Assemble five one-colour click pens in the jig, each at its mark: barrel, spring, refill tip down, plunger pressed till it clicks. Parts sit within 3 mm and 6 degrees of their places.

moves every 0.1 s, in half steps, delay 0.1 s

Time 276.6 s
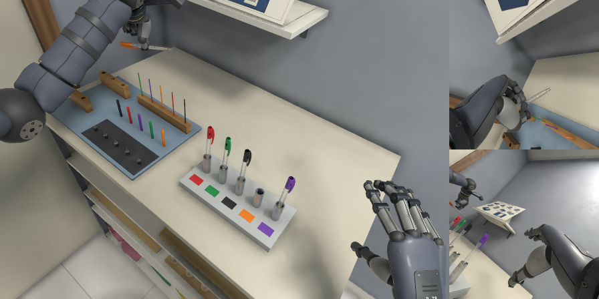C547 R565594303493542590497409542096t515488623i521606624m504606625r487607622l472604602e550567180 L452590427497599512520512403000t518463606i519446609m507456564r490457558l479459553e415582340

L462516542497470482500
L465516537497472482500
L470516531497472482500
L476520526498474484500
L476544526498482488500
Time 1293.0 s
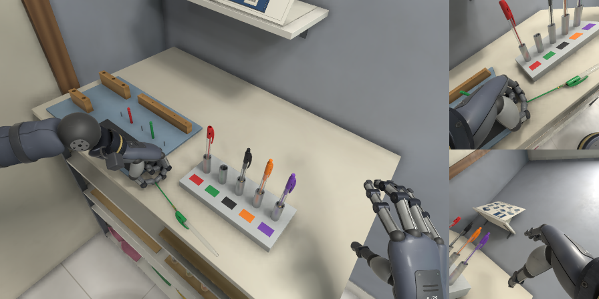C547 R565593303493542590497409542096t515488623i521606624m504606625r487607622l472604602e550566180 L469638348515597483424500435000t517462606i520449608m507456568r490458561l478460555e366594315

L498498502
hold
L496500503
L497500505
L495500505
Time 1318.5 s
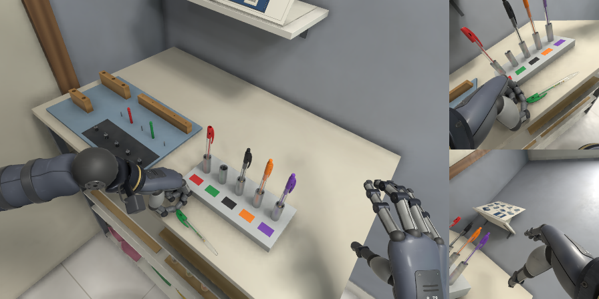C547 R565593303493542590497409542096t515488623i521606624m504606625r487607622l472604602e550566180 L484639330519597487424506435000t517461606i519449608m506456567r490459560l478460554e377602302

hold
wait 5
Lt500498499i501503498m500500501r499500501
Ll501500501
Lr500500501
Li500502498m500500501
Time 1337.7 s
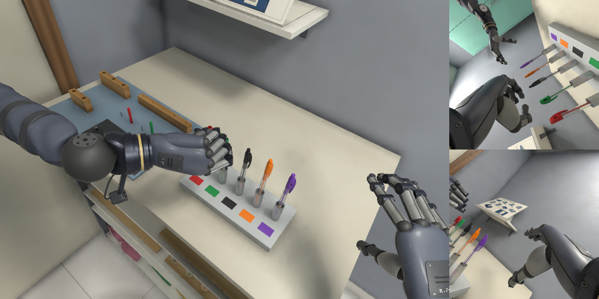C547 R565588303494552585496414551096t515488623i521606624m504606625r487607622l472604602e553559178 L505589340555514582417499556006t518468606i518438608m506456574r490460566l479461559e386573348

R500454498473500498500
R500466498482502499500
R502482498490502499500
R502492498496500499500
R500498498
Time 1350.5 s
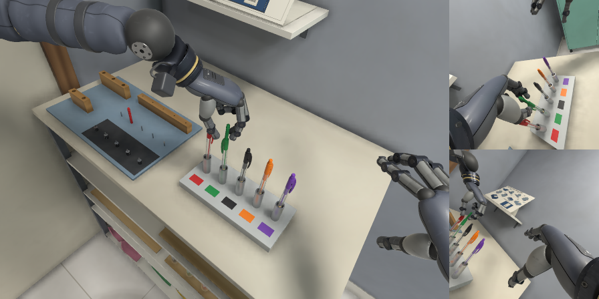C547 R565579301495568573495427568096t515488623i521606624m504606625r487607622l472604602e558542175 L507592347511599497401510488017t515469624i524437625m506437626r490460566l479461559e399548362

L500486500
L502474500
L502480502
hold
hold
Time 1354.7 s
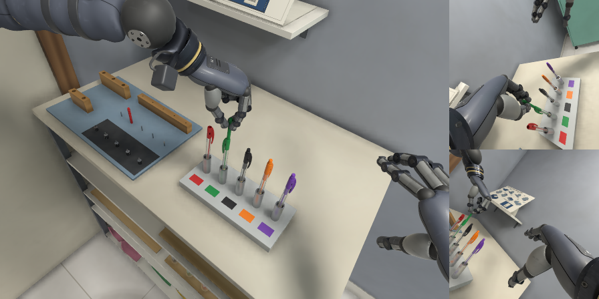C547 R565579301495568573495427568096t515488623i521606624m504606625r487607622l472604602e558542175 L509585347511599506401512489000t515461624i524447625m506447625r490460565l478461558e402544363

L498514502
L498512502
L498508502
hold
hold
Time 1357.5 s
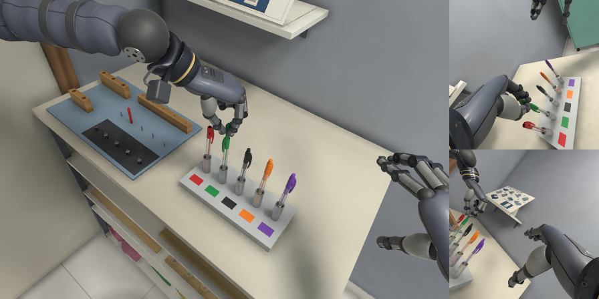C547 R565579301495568573495427568096t515488623i521606624m504606625r487607622l472604602e558542175 L509589347516599506402517489000t515461624i524447625m506447625r490460565l478461558e399547362

hold
L500502502496500503500
L503504504495500505500
hold
hold
L500498500
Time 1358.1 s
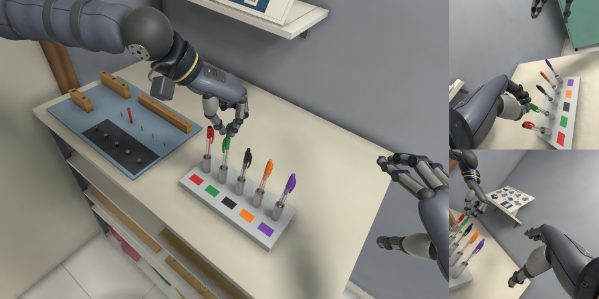C547 R565579301495568573495427568096t515488623i521606624m504606625r487607622l472604602e558542175 L509589348514599504402514488000t515461624i524447625m506447625r490460565l478461558e400547362

L500496500
L500496500
L500496500
L500494500
hold
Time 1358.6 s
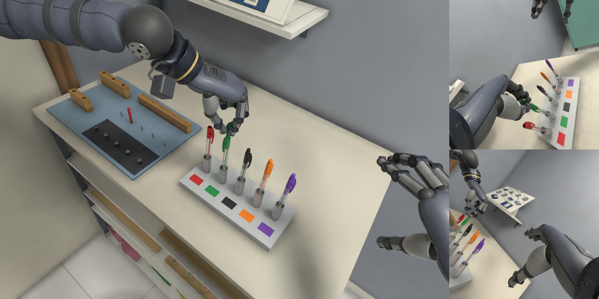C547 R565579301495568573495427568096t515488623i521606624m504606625r487607622l472604602e558542175 L509589348514599504402514488000t515461624i524447625m506447625r490460565l478461558e400547362

hold
hold
hold
L500498500
L500496500
L500494498
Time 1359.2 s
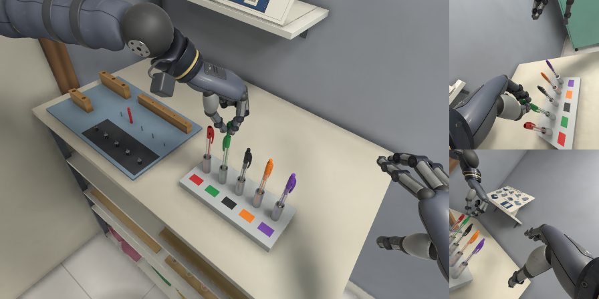C547 R565579301495568573495427568096t515488623i521606624m504606625r487607622l472604602e558542175 L509588348514599504402514488000t515461624i524447625m506447625r490460565l478461558e400546362

L500494498
L498494500
L498496500
L500496500
L500496500
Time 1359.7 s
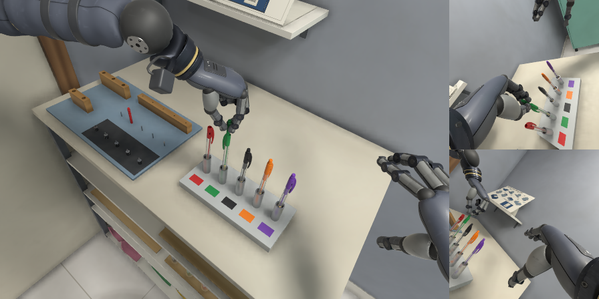C547 R565579301495568573495427568096t515488623i521606624m504606625r487607622l472604602e558542175 L509587348514599504402514488000t515461624i524447625m506447625r490460565l478461558e400546362

L500496500
hold
hold
hold
L500504500
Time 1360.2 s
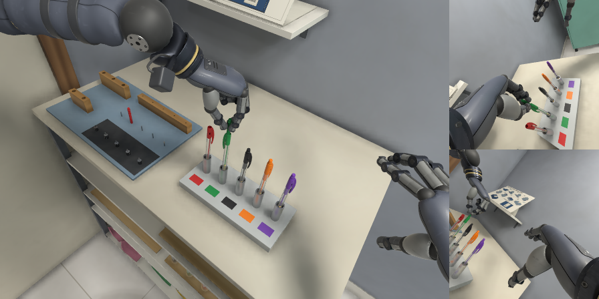C547 R565579301495568573495427568096t515488623i521606624m504606625r487607622l472604602e558542175 L509586348514599504402514488000t515461624i524447625m506447625r490460565l478461558e400546362

L500510500
L500514500
L500512500
L500508500
L500506502
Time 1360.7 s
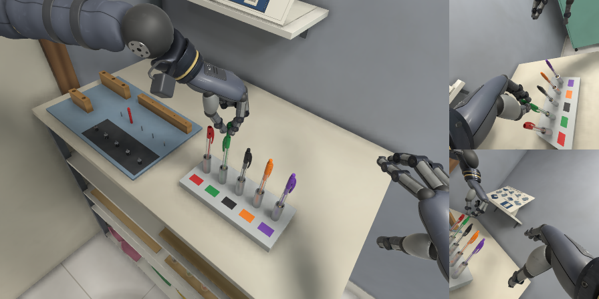C547 R565579301495568573495427568096t515488623i521606624m504606625r487607622l472604602e558542175 L509589348514599504402514488000t515461624i524447625m506447625r490460565l478461558e400547362

hold
L502500502
hold
hold
hold
hold
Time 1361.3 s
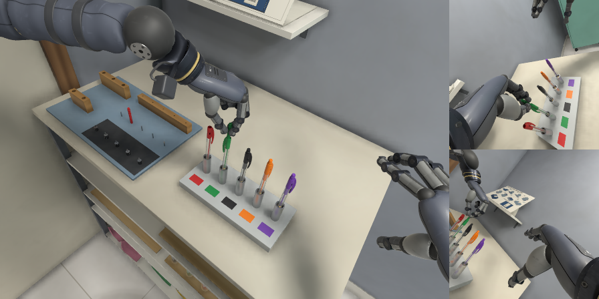C547 R565579301495568573495427568096t515488623i521606624m504606625r487607622l472604602e558542175 L509589348514599504402514488000t515461624i524447625m506447625r490460565l478461558e400547362

L498498500
hold
L500498500
hold
L500498500
hold
L500498500
L500498500
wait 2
L500498500
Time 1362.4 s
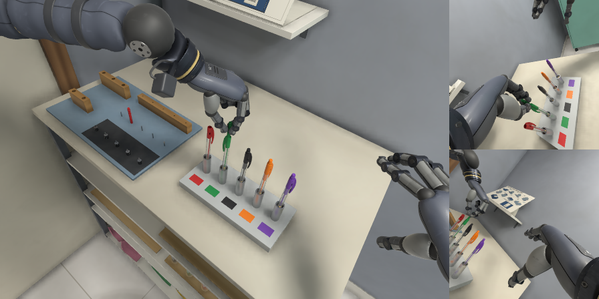C547 R565579301495568573495427568096t515488623i521606624m504606625r487607622l472604602e558542175 L509589348514599504402514488000t515461624i524447625m506447625r490460565l478461558e400547362

hold
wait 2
L498500498
L497502496
hold
L498502498498500502500
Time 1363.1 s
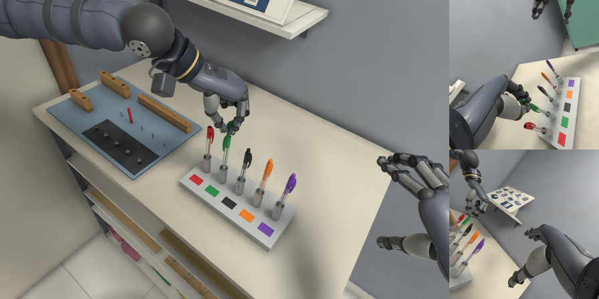C547 R565579301495568573495427568096t515488623i521606624m504606625r487607622l472604602e558542175 L509588348514599504402514488000t515461624i524447625m506447625r490460565l478461558e400547362

L500502500497500505500
L503500504493500505500
L505500505491500507500
L503500506491500507500e510488503
hold
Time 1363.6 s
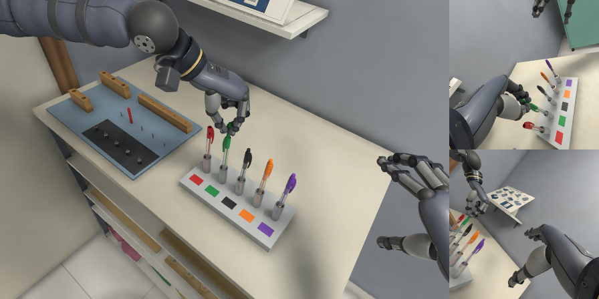C547 R565579301495568573495427568096t515488623i521606624m504606625r487607622l472604602e558542175 L509589348510600499401510488000t515461624i524447625m506447625r490460565l478461558e402546362

hold
L498500498504500497500
L497500496507500493500
L495500495509500493500
L495498495509500493500
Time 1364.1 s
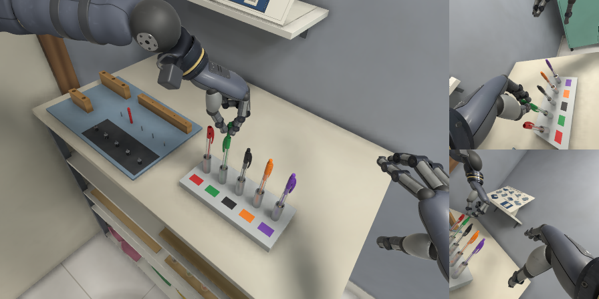C547 R565579301495568573495427568096t515488623i521606624m504606625r487607622l472604602e558542175 L509589348511599500401511488000t515461624i524447625m506447625r490460565l478461558e401546362

hold
L500500498
L502500502496500503500
L503500504493500505500
L505500505491500507500
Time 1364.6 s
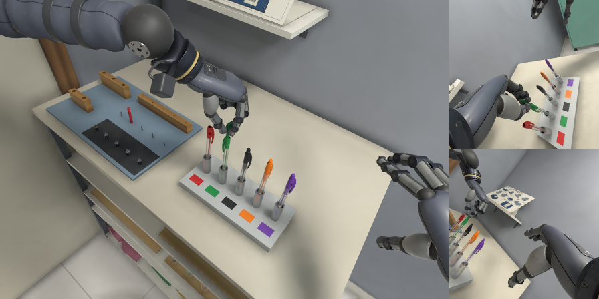C547 R565579301495568573495427568096t515488623i521606624m504606625r487607622l472604602e558542175 L509589348513599503402513488000t515461624i524447625m506447625r490460565l478461558e400546362

L505500505491500507500
L503498504495500505500
hold
L497500496504500497500
L495500495507500493500
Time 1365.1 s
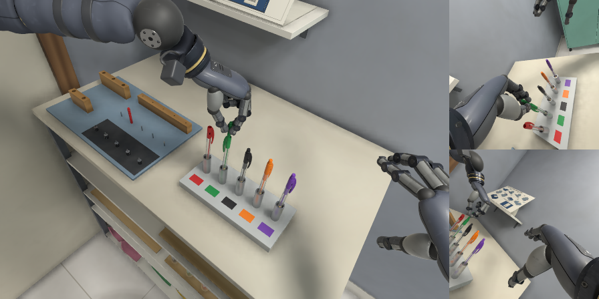C547 R565579301495568573495427568096t515488623i521606624m504606625r487607622l472604602e558542175 L510589348508600497401508488000t515461624i524447625m506447625r490460565l478461558e402545362

L493500495509500493500
L495500495509500493500
hold
hold
hold
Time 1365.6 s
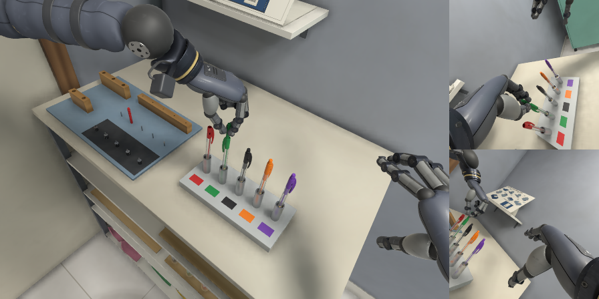C547 R565579301495568573495427568096t515488623i521606624m504606625r487607622l472604602e558542175 L509589347513599503402514488000t515461624i524447625m506447625r490460565l478461558e400546362

hold
Ri501500500r500492501l500499501
Ri502500500m501500500r500462496l502480507
Ri502500500m502500500r502438471l505448498
Rm502500500r502448450l507439471
Rr503476452l505461452
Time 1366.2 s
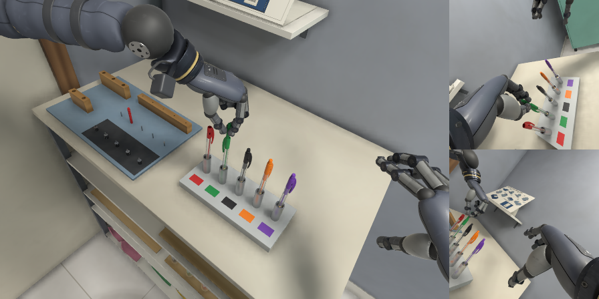C547 R565579301495568573495427568096t515488623i523605624m505606625r487564614l474578609e558542175 L509589347513599503402514488000t515461624i524447625m506447625r490460565l478461558e400546362

Rl502488465
Rl500500484
Rl500501495
R496500501500500498500t500508501i500489501m500492500
R492502499499498494500t500512501i500485501m500488500
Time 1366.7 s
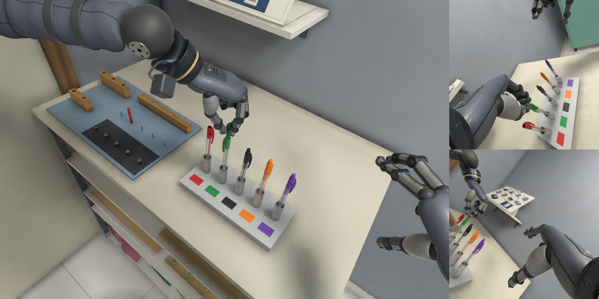C547 R565579301495568573495427568096t515488623i523606624m506606625r490540567l478538561e558542175 L509589347513599503402514488000t515461624i524447625m506447625r490460565l478461558e400546362

R484504498500494486500t500513501i501487500m500488500 L498500498
R475506498501492478500t500512500i501489500m500488500
R467510499500492472500t500513500i500488500m500488500 L498502500
R461512498499490468500t500512500i500488500m500488500
R459512498499488466500t500512500i500488500m500488500
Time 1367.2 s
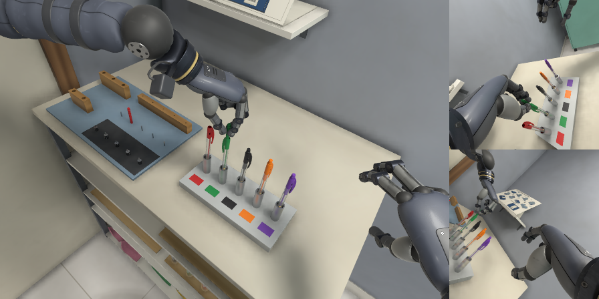C547 R560580301502569573480429568064t515507624i524584625m506587625r490540566l478539560e558543175 L509589347513599503402514488000t515461624i524447625m506447625r490460565l478461558e400547362

R459512498499488464500t500510500i500488500m500488500 L500500498
R459512498499488464500t500509500i500489500m500488500
R459512496501488464500t500509500i500495500m500490500
R459512496501488464500t500508500i500497500m500495500
R459512496499488466500t500504500m500497500
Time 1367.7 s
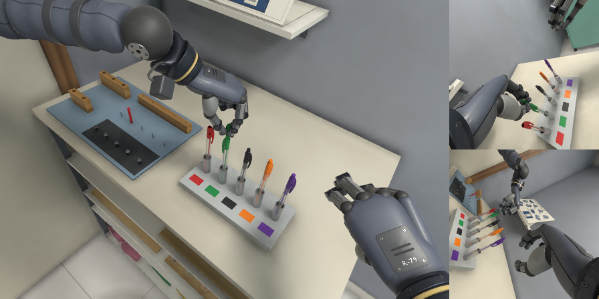C547 R550583301517566573451441564029t515523625i524567625m506568625r490540566l478539560e557544174 L509589347513599503402514488000t515461624i524447625m506447625r490460565l478461558e400547362

R461512496499488466500i500498500
R461512496499490464500t501507498i499496499m500495499r500501498l501500498
R459514498499490464500t500501500i499500500m500499500r500500499l501500499
R459514498499488466500i500501500m500501500 L498500500
R461514498499488466500r500500501l500500501
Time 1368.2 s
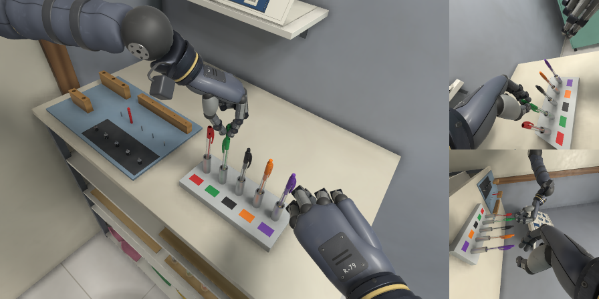C547 R540586300531558575429462559018t516531624i523563625m506563625r490540565l479539559e557545175 L509589347513599503402514488000t515461624i524447625m506447625r490460565l478461558e400547362

R462514500499488464500
R462514502499488464500 L500500500
R464514503499488466500
R461518510501490467500
R452522517504496473500
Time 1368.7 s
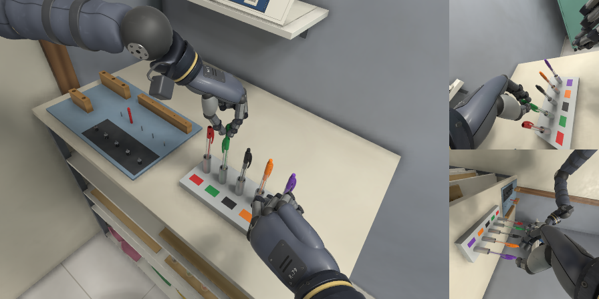C547 R530590300540547579414489550022t515528625i524565625m506566625r490540566l479539560e559546180 L508589347513599503402514488000t515461624i524447625m506447625r490460565l478461558e400547362

R446528530507502481500
R440532545508506487500 L500500500
R439534555511510490500
R440536559513512492500
R442536561513512492500
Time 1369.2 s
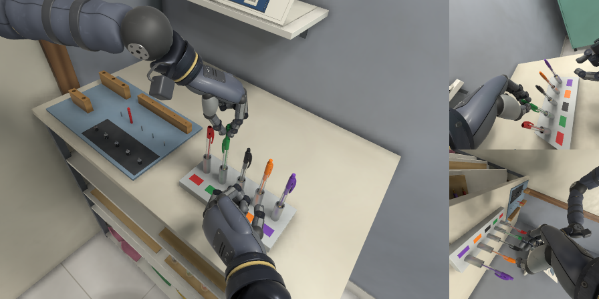C547 R516597310549534580415501552022t515528625i524565625m506566625r490540566l479539560e555566193 L508589347513599503402514488000t515461624i524447625m506447625r490460565l478461558e400547362

R443536563513510492500
R444534561513510492500e432580561
R450532558511510492500 Le500494502
R463528552509508495500
R480524543506504497500
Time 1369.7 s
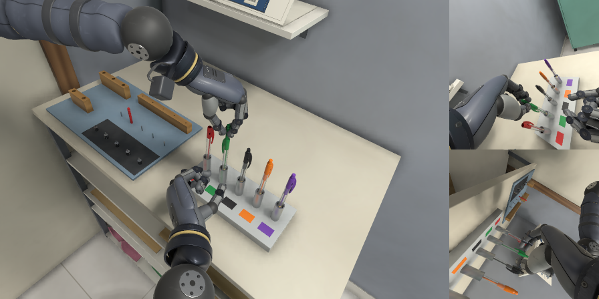C547 R501606328560520577421500561022t515528625i524565625m506566625r490540566l479539560e535592212 L508589347513599503402514488000t515461624i524447625m506447625r490460565l478461558e400546362

R498518539
R514514538502500500500
R519510536
R520510529
R513506520
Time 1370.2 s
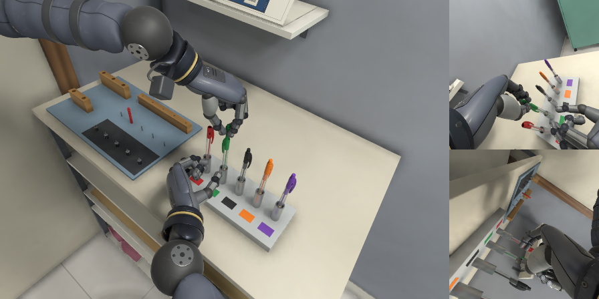C547 R502610338562517577422500563022t515528625i524565625m506566625r490540566l479539560e532594217 L509589347513599503402514488000t515461624i524447625m506447625r490460565l478461558e400546362

hold
hold
R500500500
hold
R505502503
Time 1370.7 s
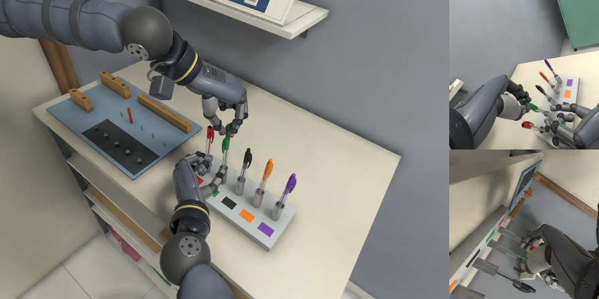C547 R503611340561517577422500562022t515528625i524565625m506566625r490540566l479539560e532594219 L508589347513599503402514488000t515461624i524447625m506447625r490460565l478461558e400546362

R510504511
R514504516
R515504518
R515506518498502500500
R513506518
